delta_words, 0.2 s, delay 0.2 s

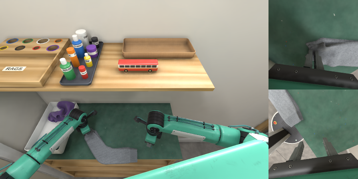R 90 716 268, -1 100 0, 34 0 94, 59. L -310 833 360, -1 100 0, 56 1 -83, 6. Base. Camera 1690, 0 75 66, 100 0 0

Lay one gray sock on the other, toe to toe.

R right 0 L down 1 away 3 cw 1 open 2
